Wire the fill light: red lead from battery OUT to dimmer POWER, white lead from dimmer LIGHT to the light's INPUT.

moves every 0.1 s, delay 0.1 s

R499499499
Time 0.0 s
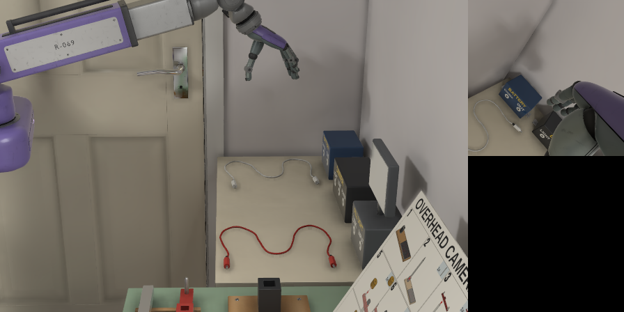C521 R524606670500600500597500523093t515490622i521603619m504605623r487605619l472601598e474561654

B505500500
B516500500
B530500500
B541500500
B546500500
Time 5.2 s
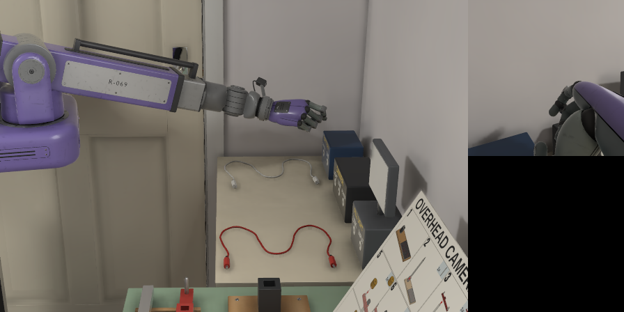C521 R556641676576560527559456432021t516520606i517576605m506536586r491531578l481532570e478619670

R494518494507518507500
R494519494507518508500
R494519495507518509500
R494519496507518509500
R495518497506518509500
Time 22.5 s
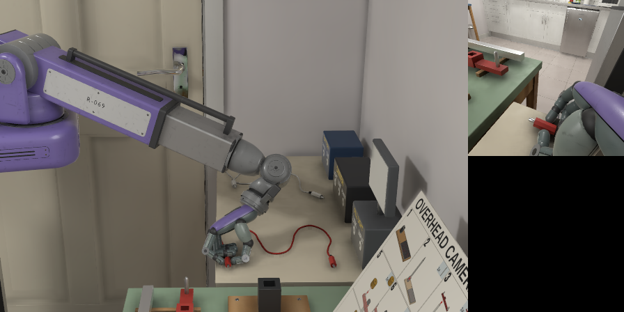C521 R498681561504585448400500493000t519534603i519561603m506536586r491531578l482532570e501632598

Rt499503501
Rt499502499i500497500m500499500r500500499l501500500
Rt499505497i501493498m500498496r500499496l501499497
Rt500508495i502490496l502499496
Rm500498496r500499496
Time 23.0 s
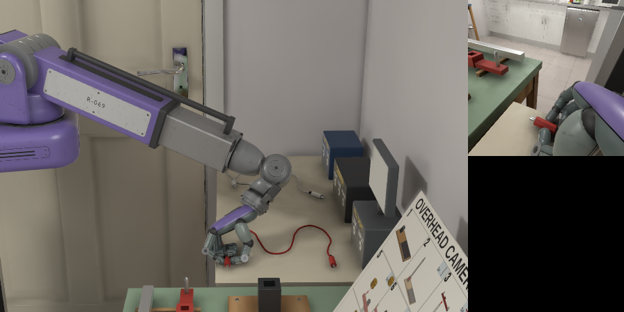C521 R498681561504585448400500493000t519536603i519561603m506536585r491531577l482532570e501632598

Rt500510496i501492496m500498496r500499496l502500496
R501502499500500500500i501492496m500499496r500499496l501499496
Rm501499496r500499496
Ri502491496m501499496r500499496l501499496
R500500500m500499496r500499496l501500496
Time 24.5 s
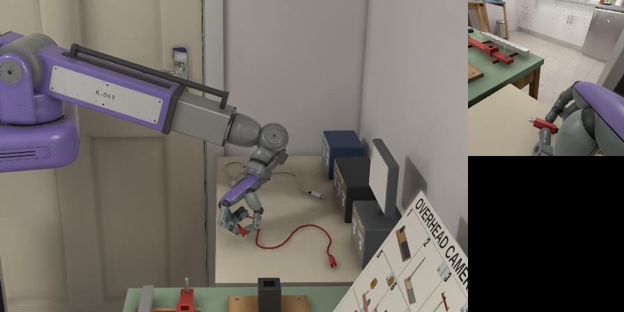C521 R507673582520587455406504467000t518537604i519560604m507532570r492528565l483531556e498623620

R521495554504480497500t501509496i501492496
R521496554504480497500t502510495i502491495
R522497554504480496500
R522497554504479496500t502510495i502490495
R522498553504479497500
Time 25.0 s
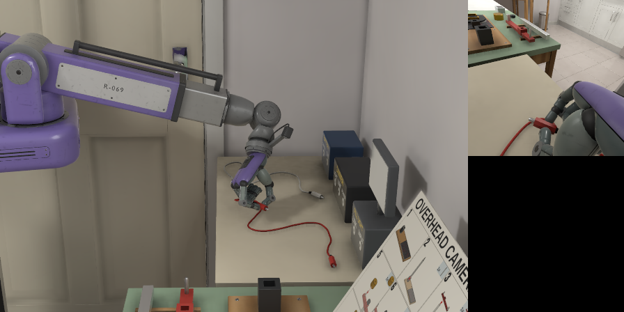C521 R518671610538587470423512437000t518537604i519559603m507532570r492529564l483531556e495619643

R522499553504479497500
R522499553504480497500
R522499553504480496500
R523500553504480496500
R523501553504479496500
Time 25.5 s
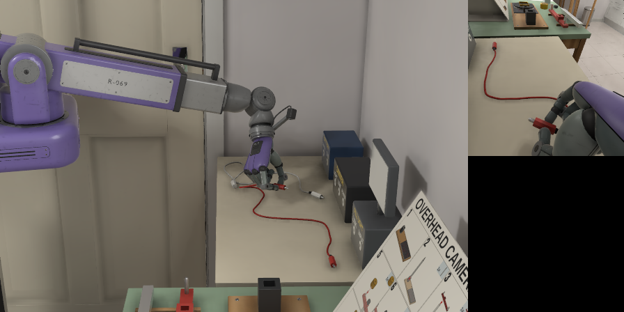C521 R530670638549586490450519416000t519537604i519559604m507532570r492529564l483531556e493617662

R523501553504479497500
R523501553504480497500
R523501553504480497500
R523501551505480496500
R521501545504482497500
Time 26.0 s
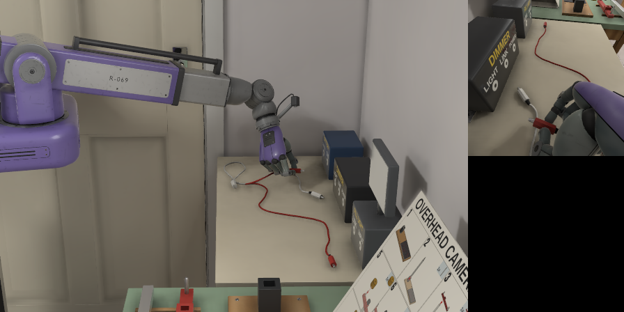C521 R541671666553584513482526405000t519537604i519559604m507532570r492529564l483531556e494618678

R520501535503485497500
R520502524502490498500
R518502512502495499500t500511494i502490494
R515502505t500509495i501492495
R510501500t500506497i501495497
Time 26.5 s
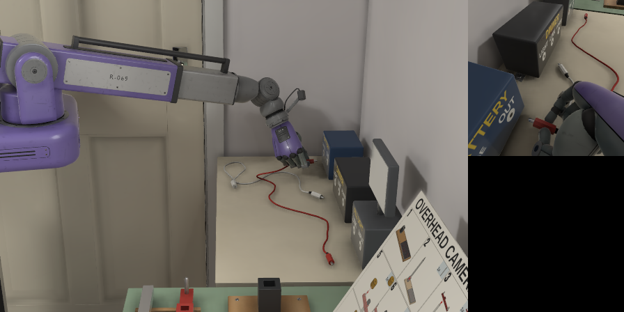C521 R551672683551581528504530405000t518537604i519559604m507532570r492529564l483531556e499619686

R505500499t500505497i500496498
hold
hold
hold
hold
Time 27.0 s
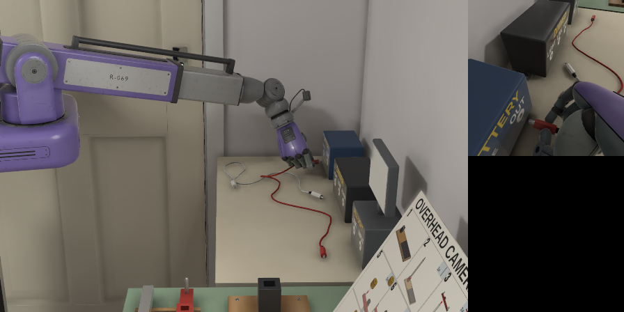C521 R554673684551581528504530405000t517537604i519560604m507532570r492529564l483531556e502620686

hold
R499498498
hold
hold
hold
R501499499500501500500
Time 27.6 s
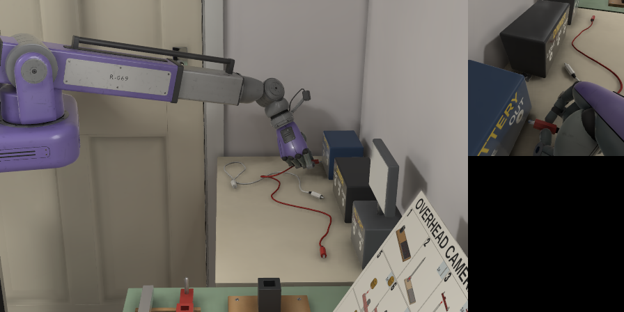C521 R554673683551581528504531405000t517537604i519560604m507532570r492529564l483531556e502620686

R503499499500502500500
R505499499500503501500
R506500499500504501500
R507500499500503501500
R506499499500502500500
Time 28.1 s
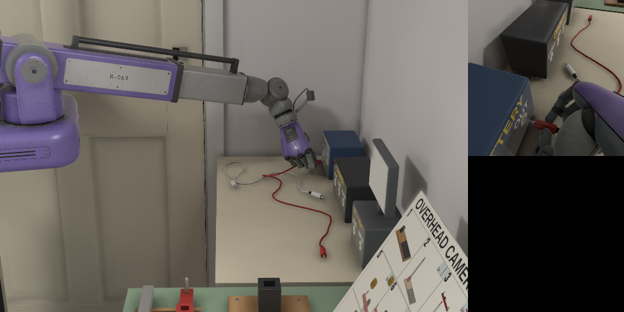C521 R556673683552582526500530405000t517537604i519560604m507532570r492529564l483531556e504620687

R505499499
R504499499
hold
Rt502506497i501494497
Rt502507496i501493496
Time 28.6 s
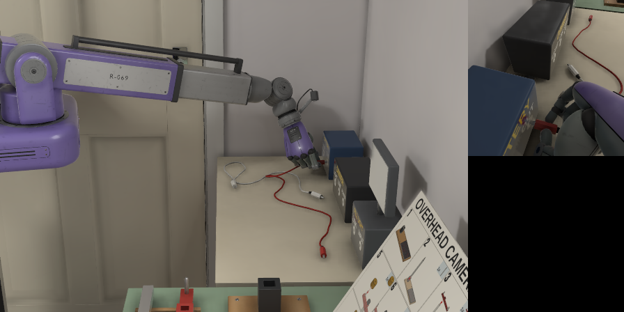C521 R558673683552582525498530405000t516537604i519560604m507532570r492529564l483531556e507620688

Rt502508496i501492496
Rt502510495i502491495
R501499500500501501500t503516491i503486491m500500501r500500499l501500502
R503499500t505523484i505480484
R504498500500502501500i505480484
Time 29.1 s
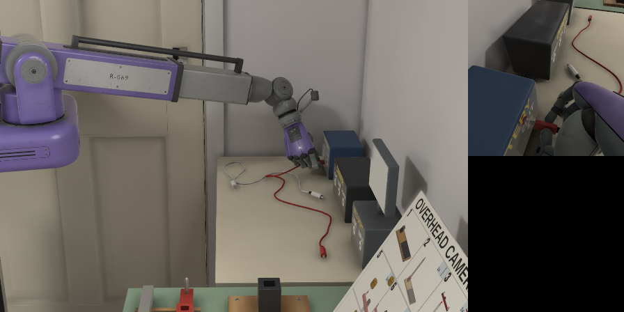C521 R558673683552582525497530405000t516537604i519559603m507532570r492529564l483531556e507620688

R505498500500503501500t505523483l500500501
R507498500500503501500i504482487m500500499
R508499500
R509499500
R510499500501500500500
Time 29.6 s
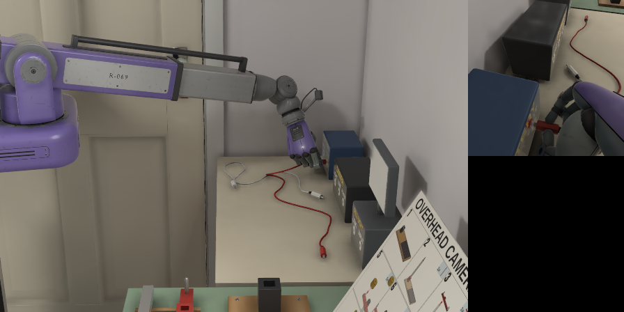C521 R560672683551583522493530405000t513538604i519557601m507532570r492529564l483531557e510619689

R509500501
hold
hold
R504500500
R502499500
R499499500
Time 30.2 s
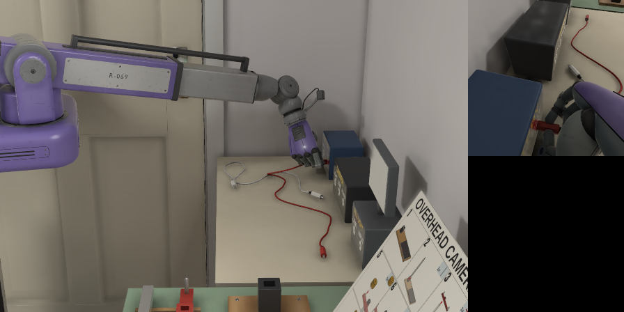C521 R561672683552582523493531405000t513538604i519557602m507532570r492529564l483531557e512619689

R498499499
R498500499
Rt507521483i504483488l501500500
Rt506518488i503486492m500500499r499500498l501500499
Rt505513491i502490495r500499497l501500498
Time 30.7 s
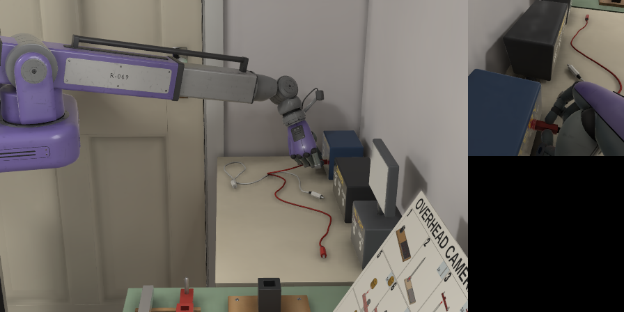C521 R560673683552583523493531405000t514538605i520557602m507532570r492529564l483531557e511619689

Rt504512492i501491496r500500498l501500499
Ri502491496l501500500
Rr499500500l500500502
Rt504508495i501495498m500500503r499500503l500500504
Rt502499499i498503501m500501511r499501510l501499508
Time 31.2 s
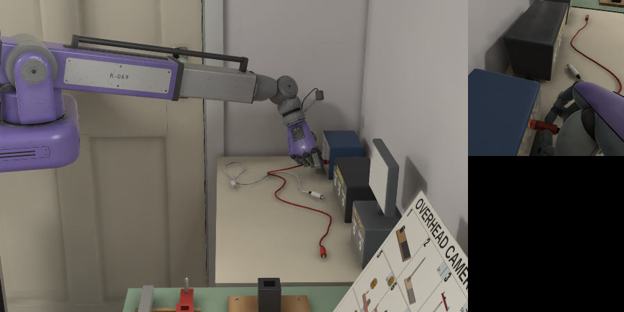C521 R560673683551583523493531405000t515537605i521557603m507532569r493529563l483531555e511619689

Rt502493499i497509502m499503512l500501514
Rt501492499i498510502m499504514
Rt501491500i498509502r500501503
Rt501496500i499503501m500501505r500501503l500502504
Rm500501502r500501503l500501502
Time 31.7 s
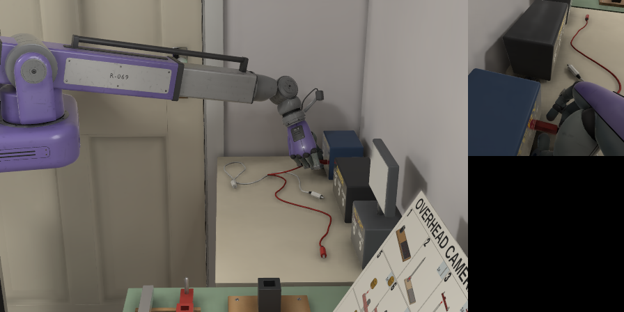C521 R560673683551583523493531405007t517529604i518567605m506536585r492530574l482531568e511619689

Rl500501502
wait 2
R498494498
R496489496
R493483492
R490480488500501500500t500498500i500502500
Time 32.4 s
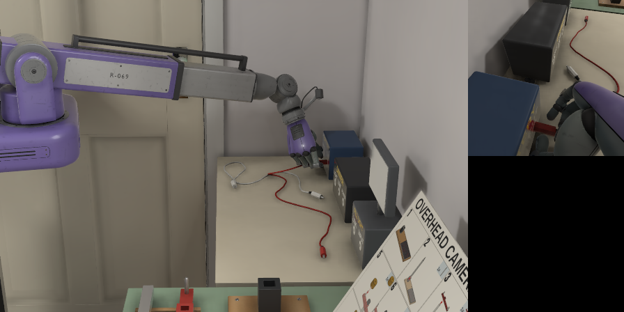C521 R560671683551583523493531405010t518528604i517568605m506536587r492531578l481532570e510617688

R491482478498504500500t499496500i499504500
R493487467497508500500
R495492456496511501500
R495494448495513502500
R496495442495514502500
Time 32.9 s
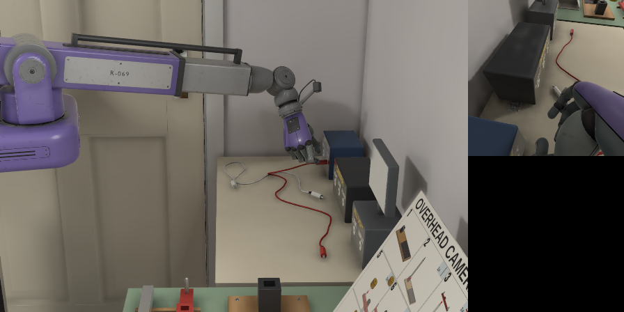C521 R556664670553583516485527405015t517524604i517572606m506537587r492531578l481532570e508612680

R496496442495514501500
R495498441494514501500
R495500442494514502500
R496502441495514502500
R496504441495514501500
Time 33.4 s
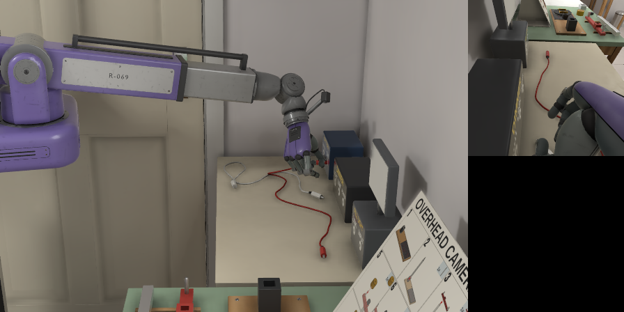C521 R554662643552585498464520409015t517524604i517572606m506537587r492531578l481532570e512612663

R496505441494515501500
R496506442493516502500
R496508442493517502500
R496510443494517502500
R497510444494516501500
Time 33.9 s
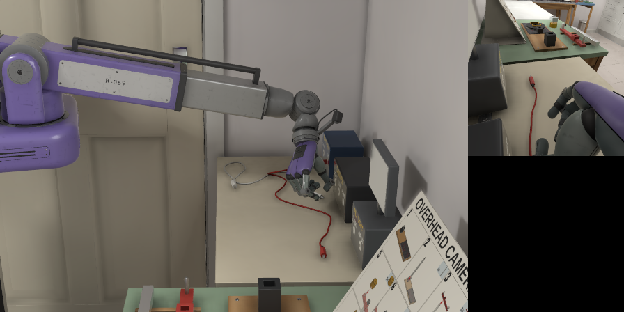C521 R552665610545585475439509421016t517524604i517572606m506537587r492531578l481532570e519617644

R497510446494515501500
R497509453495512501500
R497508462496510501500
R498505474497507501500
R499502483498505501500
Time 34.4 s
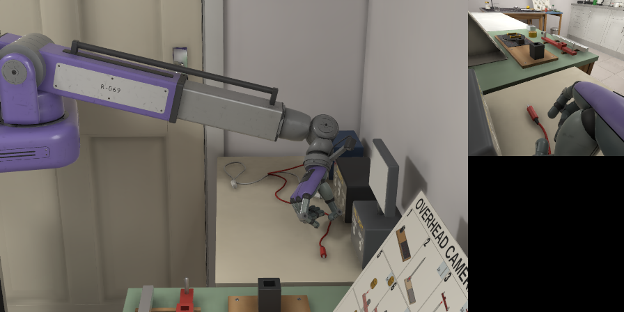C521 R551670586537584459423502436016t517524604i517572606m506537587r492531578l481532570e528624626

R499500492
hold
hold
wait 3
R500499501
hold
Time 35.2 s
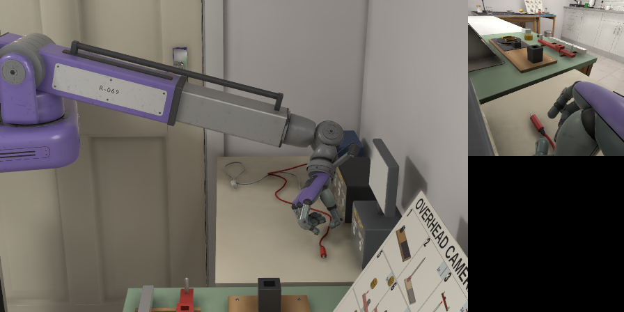C521 R550671580533583455420500440016t517524604i517572606m506537587r492531578l481532570e530626623

hold
hold
R499502496
R498506491500499500500
R497511484
R495515480500498500500
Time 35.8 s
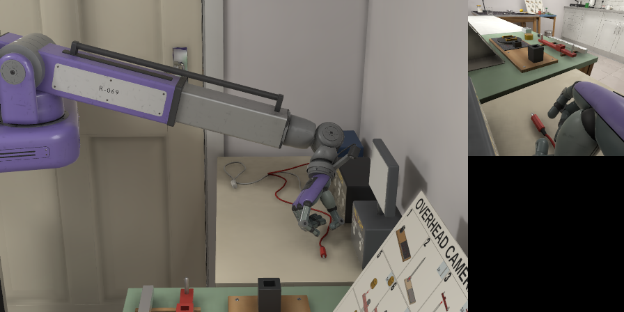C521 R550672579533583455420500440016t517524604i517572606m506537587r492531578l481532570e530627622

R496515482
R497513487
R499510493
R499509498
R499505500
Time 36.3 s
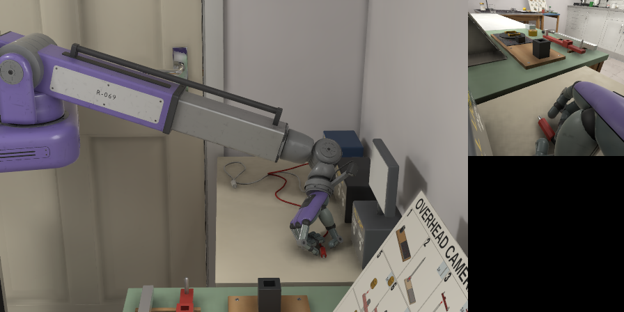C521 R549679571534583456421500439016t517524604i517572606m506537587r492531578l481532570e528633616

hold
Rt500501500i500499500
R500501500500500499500t501505500i501496500
hold
Ri500496500
Rt500502500i500496500
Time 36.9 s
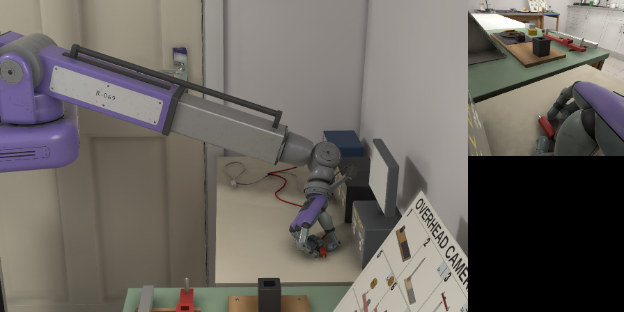C521 R549681571534583456421500439011t518527604i518569605m506537587r492531578l481532570e528634616

Rt500502500i500496500
Ri500496500
Rt500503500
Rt500500499
Rt500504498i501494497m500499497r500499498l501500498
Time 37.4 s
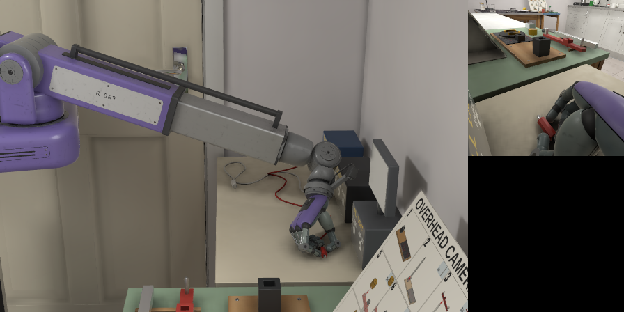C521 R549681571534583456421500439005t518530604i518564605m506537587r492531578l481532570e528634616

Rt501508496i502490495m500498496r500499496l502499496
Rt501510496i502490494m500498496
R500500501500499500500t500507498i501494497m500498496r500499496l502499496
R500500501500492500500t500505499i500497500m500498496r500499496l502499496
R499500500499485499500t500503500i500499501m500499496r500499496
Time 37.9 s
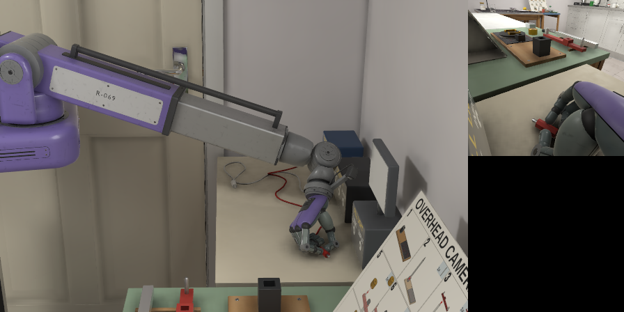C521 R549681571534583456421500438000t518535602i519558602m506534582r492530574l483531566e528634616

R498500500499481499500t500501500i500500501m500499496r500499496l501499496
R499500499500481500500t499499500m500499496r500499496l500500498
R500500499500487500500t499498500i500499500m500500497l500501499
R500500500500495500500m500501500r499501499l500501502
R500500500500505500500i500500501m500501503r499501501l500501504
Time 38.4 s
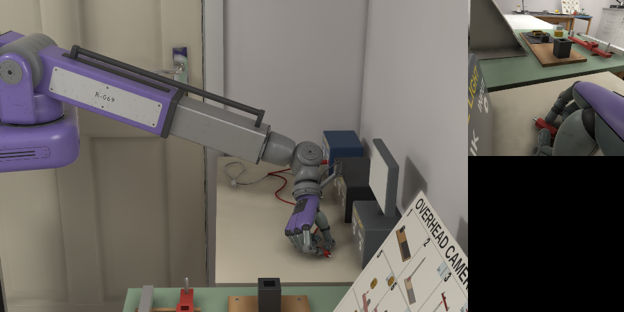C521 R549681572545583466440500420000t518535603i519559603m506533576r492529570l483530561e517634615

R500501500500513500500i500501501m500501505r500501502l500501505
R500501500500517500500m500501505r500501502
R501502501500516500500t499499500m500501504r500501502l500501504
R500503501500511500500r500500502
R500504500m500501502r500500501l500500503
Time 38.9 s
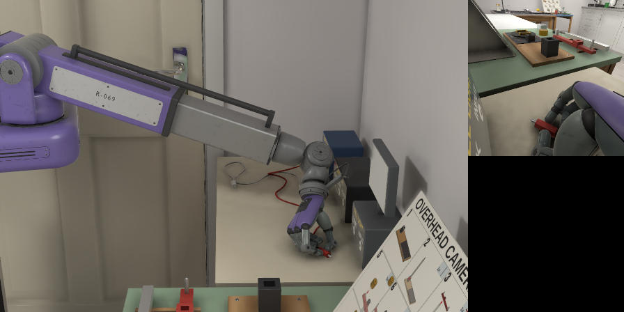C521 R549681571537583458426500433000t518534603i519560604m507534582r492530574l483532565e525634616

R500504500t500501500i500499499m500501502r500500501
Rt500505499i500495498m500500501r500500499l500500501
Rt501508497i502492495m500499496r500499496l500500498
Rt501510496i502490494l501499496
Rt501510496m500498496
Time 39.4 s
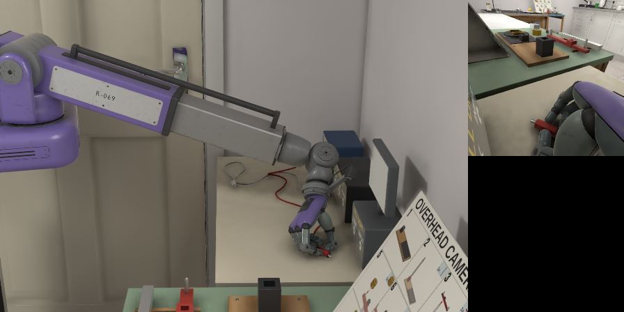C521 R549681571535583457424499435000t518535603i519558603m507535583r491530575l483531566e527634616

Ri501491495m500499496r500499496l501500496
Rt501510496m500499496r501499496l501500496
Rm500499496r501499496
Rm500499496r500499496l500500497
Rt500509495m500499496r500499496
R501501500
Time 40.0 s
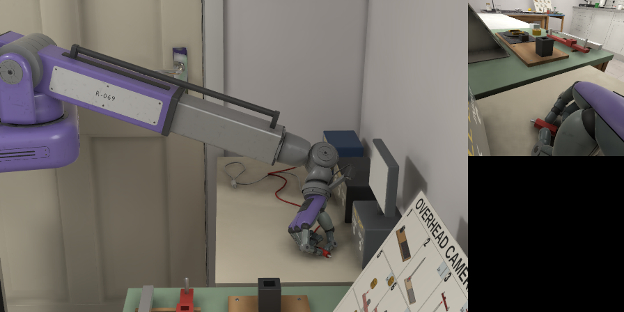C521 R549681572535583457424499436000t519537603i519558603m507533575r492529569l484531559e527634616

R501497500m500500497r500500496l500500499
R500490501500500499500
R500481504500499499500t501507496i502491495m500500497r500500497
R499478509500496499500t500504497i501494497r500500497
R499480514500490500500t500503498i501495498
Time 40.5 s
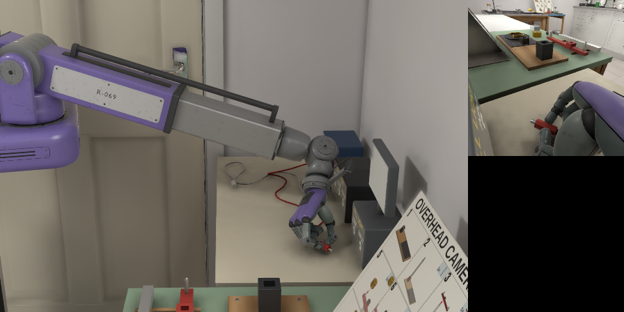C521 R549676573537583458424500435000t518537604i519558604m507532570r492528566l484531557e526631617

R499483520500485500500
R499484526500482500500r500501498
R499485530500480500500m500500501
R499486531500479500500
R499489532500479499500
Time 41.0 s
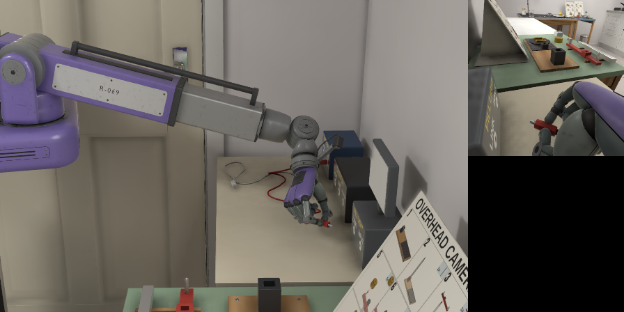C521 R549668585547583469445500416000t518537604i519559604m507532570r492529565l484531556e516623625

R500492531500480499500i501494496r500500498
R500496532500480500500t500504498i501493496
R500499532500480500500i501494496
R500503533500480500500t501505497i502493496
R500506533500479499500t501506496i502492495
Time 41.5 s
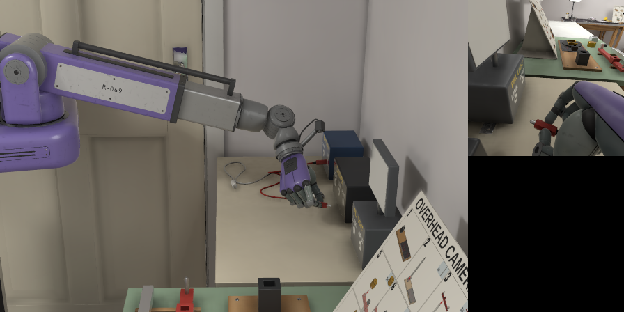C521 R550666602554583487478499403000t518536604i519559604m507532570r492529565l484531556e503620635

R500507530500480500500t501507496i502491495
R501507526501482500500t501508495i501490494
R505507519501486500500t501509495m500500499
R509508514501491500500
R512508508t501508496i502492495
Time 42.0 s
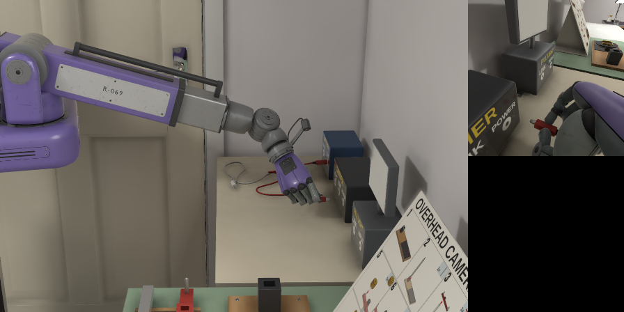C521 R551670616556583503507499400000t518536604i519558604m507532570r492529565l483531556e494623640

R512506504t501504498i501495497
R508504501500499499500t501503498
R503501500
Ri501495497
Rm500500501
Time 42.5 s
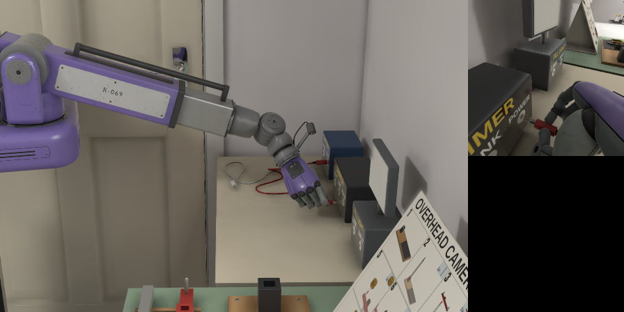C521 R556673618556583505510499400000t518536604i519558604m507532570r492529565l483531556e498626641

hold
hold
R501499499500501502500
R503499499500501503500
R505498500500501505500
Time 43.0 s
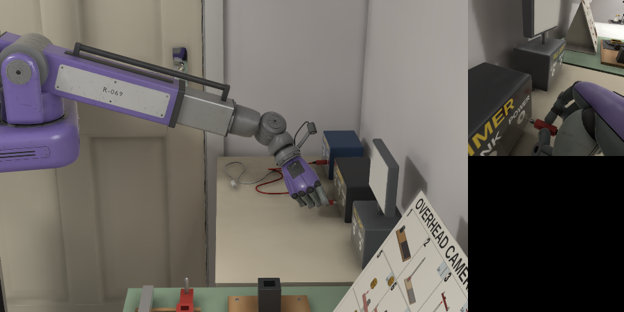C521 R556672618555584505509500400000t519536604i519558604m507532570r492529565l483531556e498625641

R505498500500501506500
R505498500500501506500
R505499499
R505499499
R505499499
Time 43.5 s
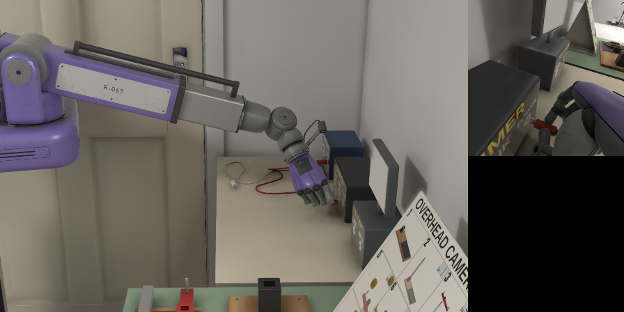C521 R558672618548588504508500400000t519536604i519558604m507532570r492529565l483531556e504623641

hold
hold
Rt500505498i501494497
Rt501503498i501495497
hold
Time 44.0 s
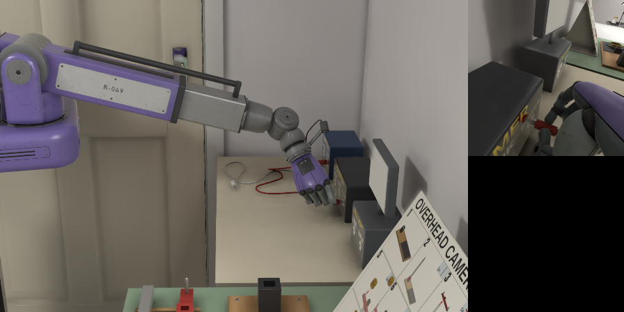C521 R559672618548587504508500400000t518536604i519558604m507532570r492529565l483531556e506623641

R501500500500501500500t501506496i501492495m500500501l500500502
R501500500500502500500t501510495i502490494
R502499500500504500500t501511494i502489493l500500501
R504499500500506500500t502513492i503487492m500500499
R505499501500506500500t502516490i501486490
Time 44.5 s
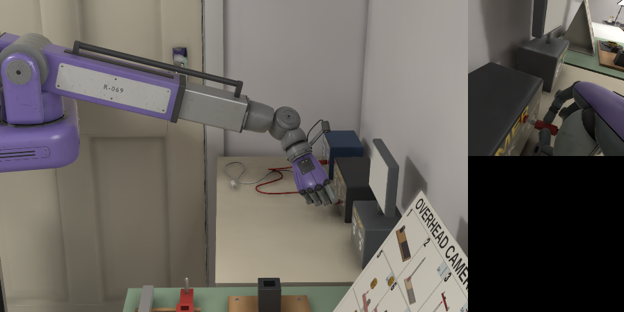C521 R560672617548587502504500400000t518536604i523557603m507532571r492529565l483531557e507623642

R505500501500505500500t504518488i500484489
R505500500500504500500t505520486i503483487
R507501499t505522483i504481485
R508501499
R509501499
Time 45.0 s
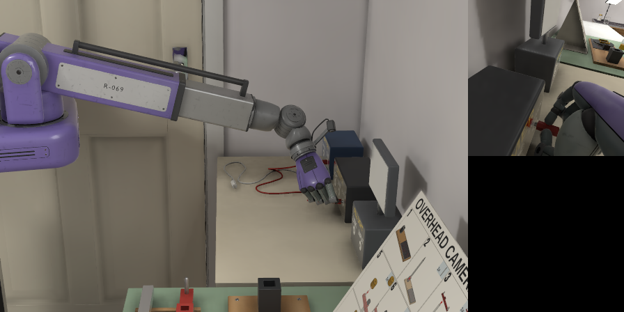C521 R561672618549587498497500400000t516537604i519557603m507532570r492529564l483531557e510624644

R509501499t507522484
Rt505521484
hold
hold
R503500499
